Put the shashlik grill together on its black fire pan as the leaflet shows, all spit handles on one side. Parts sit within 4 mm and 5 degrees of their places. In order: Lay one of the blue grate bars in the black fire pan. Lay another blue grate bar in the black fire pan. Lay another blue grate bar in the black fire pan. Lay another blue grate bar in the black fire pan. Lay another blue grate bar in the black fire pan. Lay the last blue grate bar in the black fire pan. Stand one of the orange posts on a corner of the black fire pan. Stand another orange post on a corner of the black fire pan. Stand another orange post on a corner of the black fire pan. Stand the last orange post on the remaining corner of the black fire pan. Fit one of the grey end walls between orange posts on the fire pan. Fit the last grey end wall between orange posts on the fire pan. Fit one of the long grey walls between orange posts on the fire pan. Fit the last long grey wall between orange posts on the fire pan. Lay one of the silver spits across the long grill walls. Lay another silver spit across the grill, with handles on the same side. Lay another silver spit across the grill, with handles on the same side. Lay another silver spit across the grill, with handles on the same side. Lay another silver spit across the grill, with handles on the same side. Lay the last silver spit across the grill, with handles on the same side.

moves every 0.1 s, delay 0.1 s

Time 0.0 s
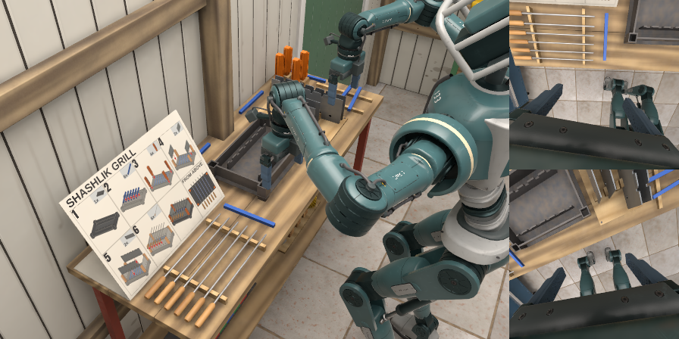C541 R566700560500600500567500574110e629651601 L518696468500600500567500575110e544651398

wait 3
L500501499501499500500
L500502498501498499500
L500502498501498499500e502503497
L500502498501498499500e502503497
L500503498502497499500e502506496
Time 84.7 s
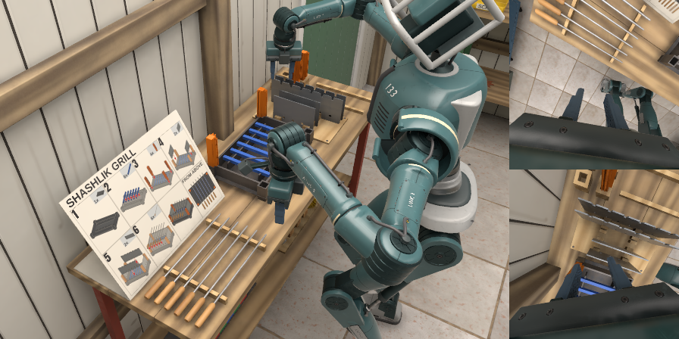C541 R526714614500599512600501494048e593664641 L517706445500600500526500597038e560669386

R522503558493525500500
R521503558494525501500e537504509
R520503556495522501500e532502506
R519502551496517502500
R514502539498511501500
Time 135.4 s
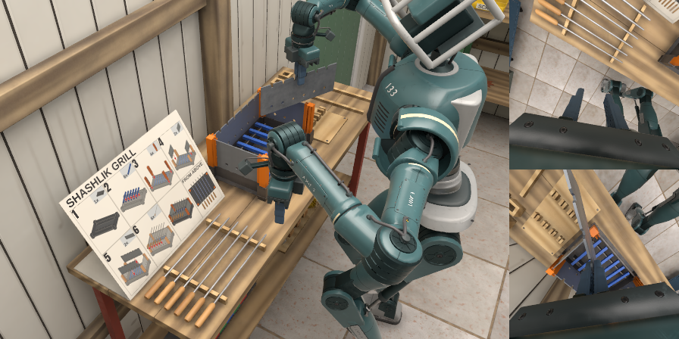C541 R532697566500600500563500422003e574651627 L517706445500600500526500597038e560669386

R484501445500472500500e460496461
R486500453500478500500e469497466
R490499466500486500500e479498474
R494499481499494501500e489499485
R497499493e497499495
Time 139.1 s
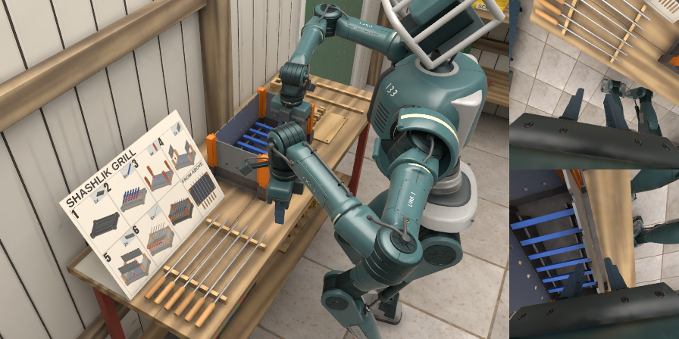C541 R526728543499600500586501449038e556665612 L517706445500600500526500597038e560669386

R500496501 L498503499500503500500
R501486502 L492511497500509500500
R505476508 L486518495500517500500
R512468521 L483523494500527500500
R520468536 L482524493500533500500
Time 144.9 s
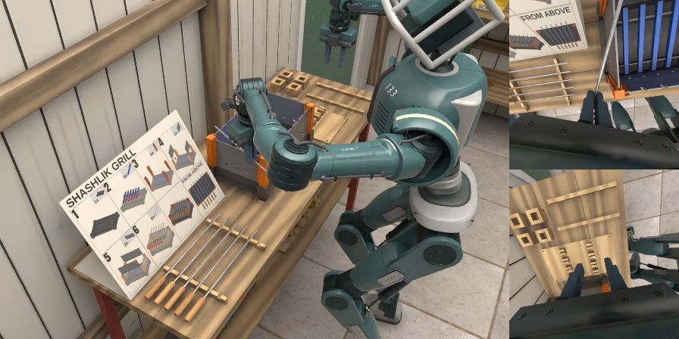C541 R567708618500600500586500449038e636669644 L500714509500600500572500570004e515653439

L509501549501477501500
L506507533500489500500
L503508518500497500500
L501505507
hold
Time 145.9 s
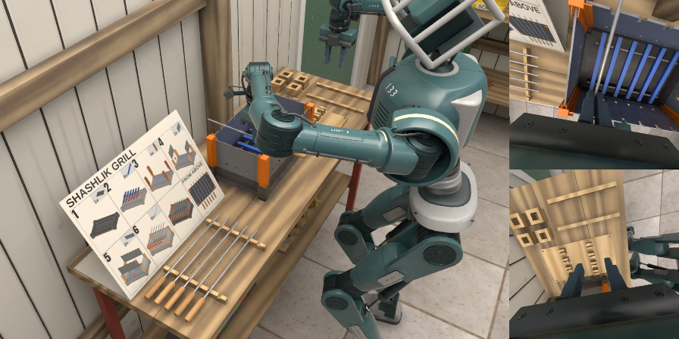C541 R567708618500600499586500449038e636669644 L504720529501600501551499586004e512656454

L500507499
L500507500
L500507500
L500507500
hold
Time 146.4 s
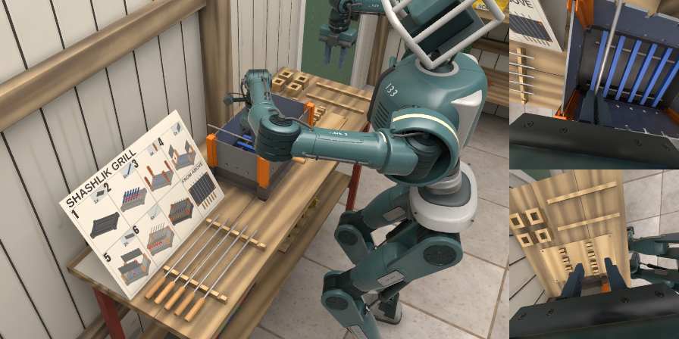C541 R567708618500600500586500449038e636669644 L504724529501600501551499586004e512658454

L500501500
hold
hold
L500501500500500500534
hold
hold
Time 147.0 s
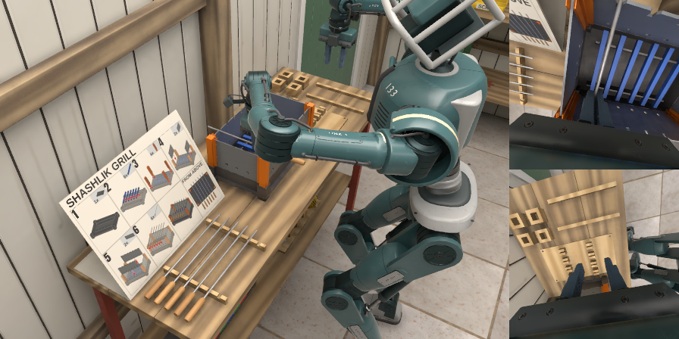C541 R567708618500600500586500449038e636669644 L504725529501600501551499586011e512659454

hold
hold
hold
L500493499
L500481498e502488499
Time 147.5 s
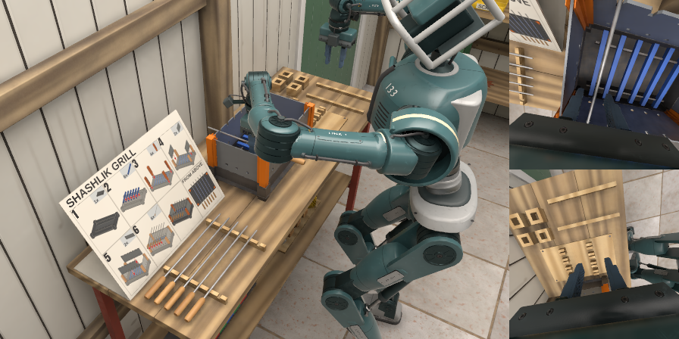C541 R567708618500600500586500449038e636669644 L504725528501600501551499586038e512658454

L497473489500504500500e504484489
L493471472500509500500
L489481456500516500500
L486497446499524500500
L485509442499530500500e512509452
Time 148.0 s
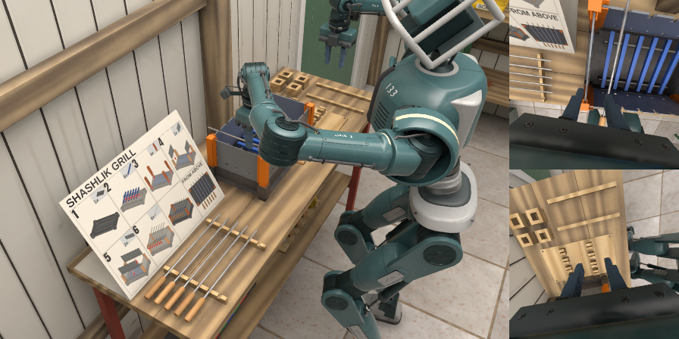C541 R567708618500600499586500449038e636669644 L500713514500600501566499575038e516655437

L485512442499532499500e516510451
L486512444499533500500e518513455
L487512446499534500500e519512461
L487512446499534500500e521510464
L486511446499534500500
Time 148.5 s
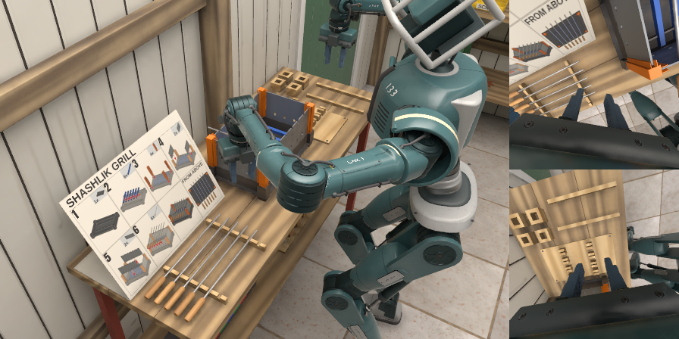C541 R567708618500600499586499449038e636669644 L492720483500600500597500523038e526661413

L486512445499534500500
L486512443500533500500
L486515443500532500500
L486520444499529500500
L488527453499522500500
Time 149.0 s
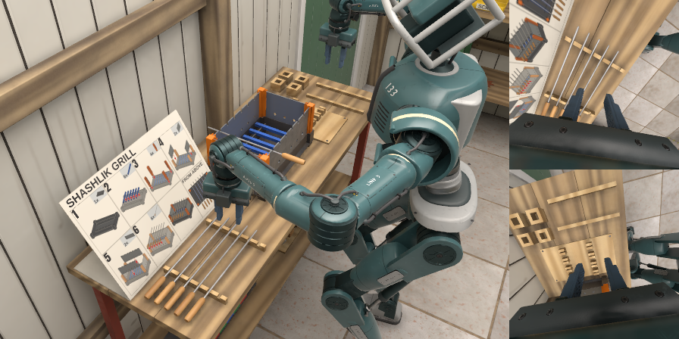C541 R567708618500600499586500449038e636669644 L484727452500600500593500463038e539667399

L492536468500512500500e509507493
L495537482e502506498
L498529492499501501500e498504502
L500518499e498503501
L500507501
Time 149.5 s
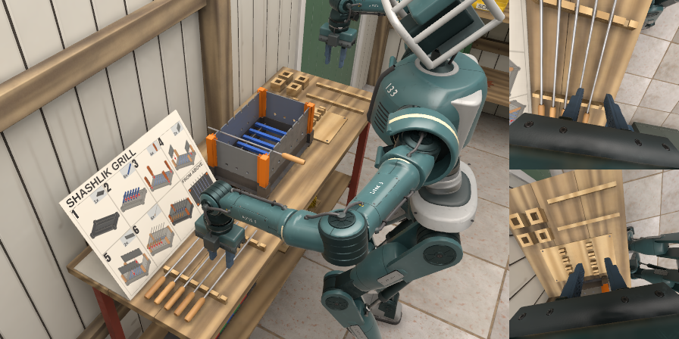C541 R567708618500600500586500449038e636669644 L481744439500600500586500449038e540670397

hold
L500500500
L500500500
L500505500500500500479
L500515499501499500500
L500522499
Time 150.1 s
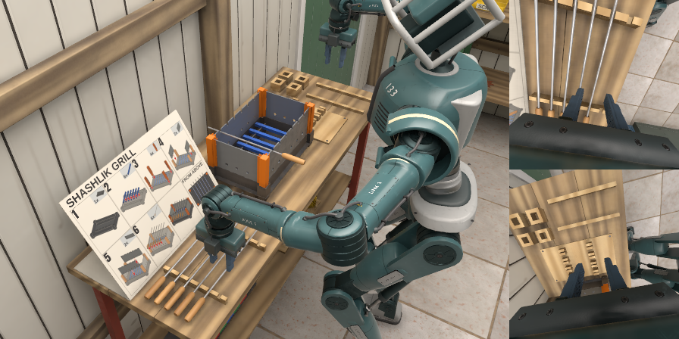C541 R567708618500600500586500449038e636669644 L481747440500600500586500449032e540671398

L500523500
L500519500
L500514500
L500509500
hold
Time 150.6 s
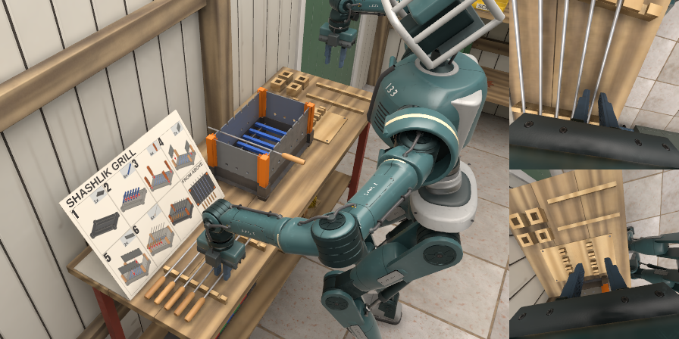C541 R567708618500600500586500449038e636669644 L481757439500600501586501449017e538674399

hold
hold
L500500500500500500483
hold
hold
hold
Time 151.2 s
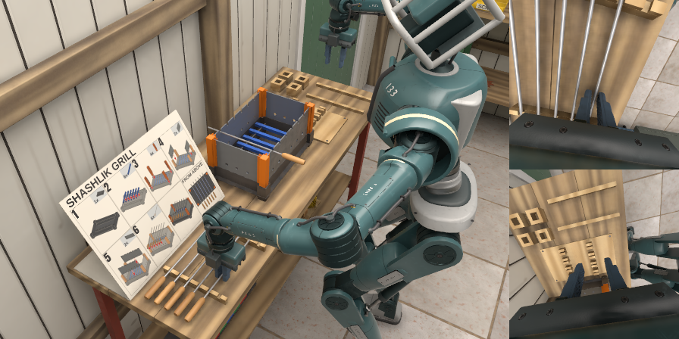C541 R567708618500600500586500449038e636669644 L481758439500600501586501449005e538674399

hold
hold
L500492500
L500478500
L500462500
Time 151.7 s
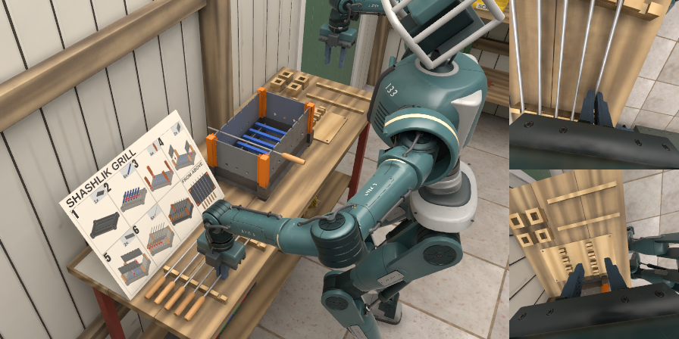C541 R567708618500600500586499449038e636669644 L481753439500600501586501449004e539673398

L500450501
L500443501500500499500e505485497
L501441501
L503444509500498500500
L507450524500494500500
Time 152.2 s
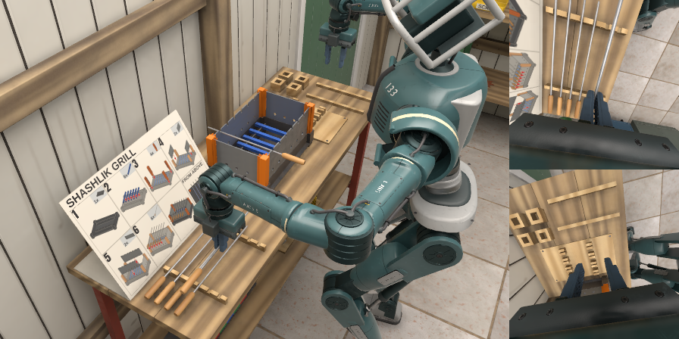C541 R567708618500600500586500449038e636669644 L482723441500600501587501450004e542666396

L511463541500487499500
L515481556500479499500e479486520
L517494564500472500500
L518499566500468500500
L519501567500465500500
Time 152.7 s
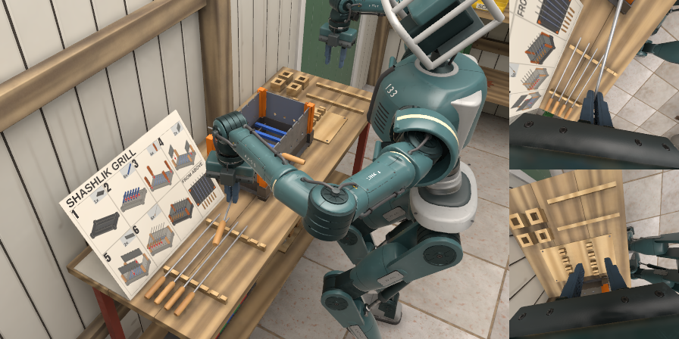C541 R567708618500600500586499449038e636670644 L490713471500600500600500491004e531660408

L518501566501463500500e473488539
L518500565501463500500e475486544
L518499565501463500500e477487549
L518500566501464500500
L518500566501466500500
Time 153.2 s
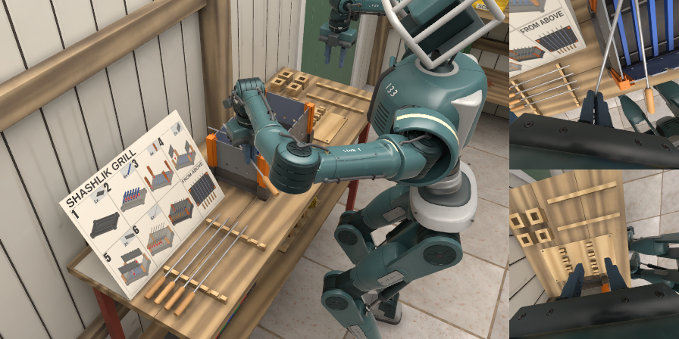C541 R567708618500600500586500449038e636669644 L500713507500600500583500556004e517654434

L518501564501468500500
L517502562501471500500e493494559
L514505551501479501500e498495549
L509509534500490501500
L504509517
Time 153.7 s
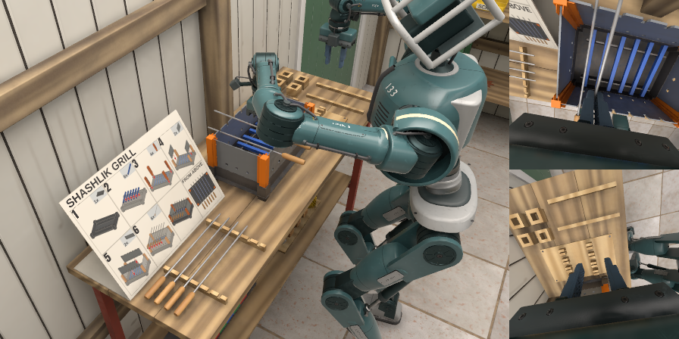C541 R567708618500600500586499449038e636670644 L509715536500600500551500586004e513652461

L500505506501499500500
hold
L500500499
hold
L500503499
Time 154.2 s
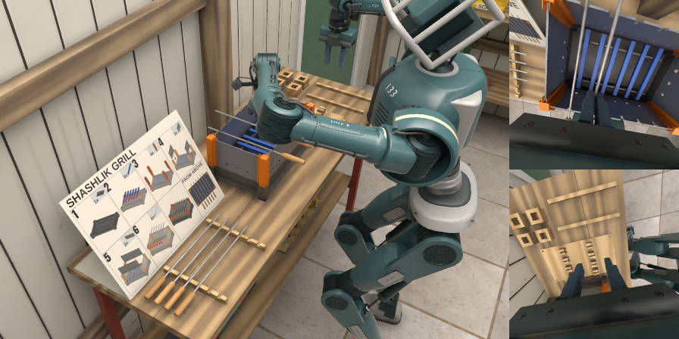C541 R567708618500600500586500449038e636670644 L509717537500600501550500586004e513653463

L499509499500501499500
L499512499
L500510499
L501508500
L500508500
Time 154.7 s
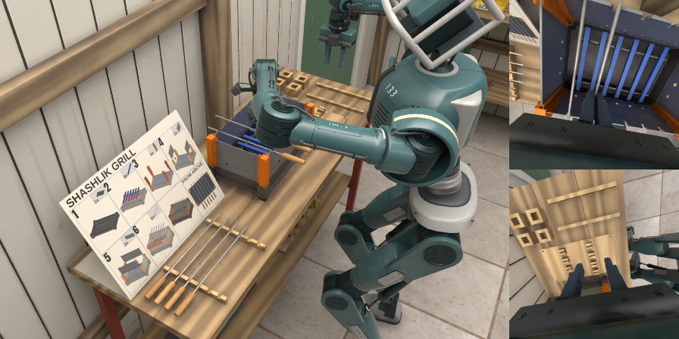C541 R567708618500600500586500449038e636670644 L509722537501600501551499586004e513656462

L500508500
L500507500
L500505500
L500502500499500499500
hold
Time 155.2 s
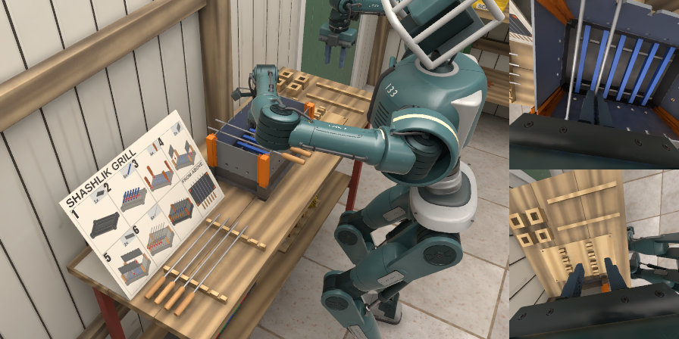C541 R567708618500600500586500449038e636670644 L509725537501600500551499586004e512657463

L500500500500500500500
hold
L500500500500500500534
hold
hold
hold
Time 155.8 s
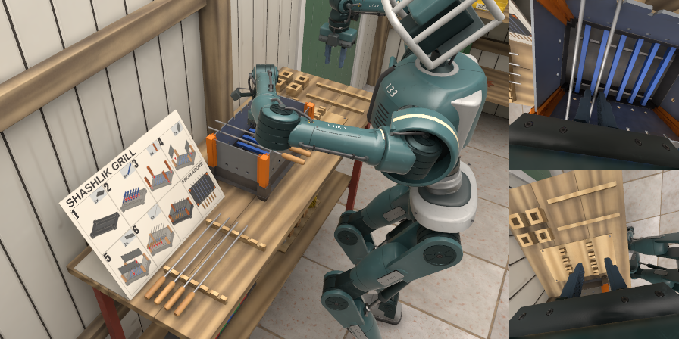C541 R567708618500600500586500449038e636670644 L509725537501600500551499586022e512657463

hold
hold
L500493499
L499481496
L494474484500504500500e502487482
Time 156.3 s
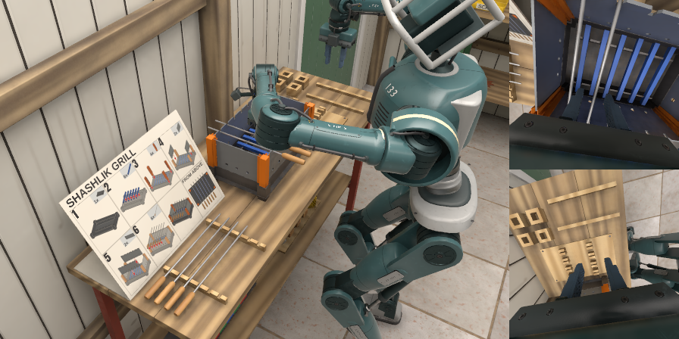C541 R567708618500600499586499449038e636670644 L509723537501600500551499586038e512656462

L487476465500512500500e503487465
L482483450500520500500e504494452
L480493442500525500500e507502446
L478498439499529500500e510507446
L478500439499533500500e513509450
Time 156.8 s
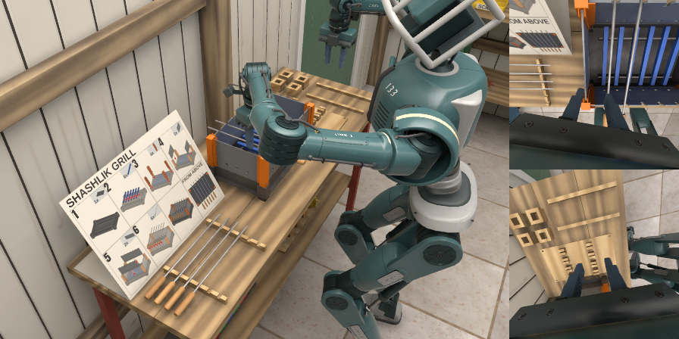C541 R567708618500600499586499449038e636669644 L500714513501600500576499565038e516654437

L479500440499535500500e516509453
L479501441500535500500e518509458
L479500442500535500500e520509461
L479500442499535500500e521508465
L479500441499534500500e521508469
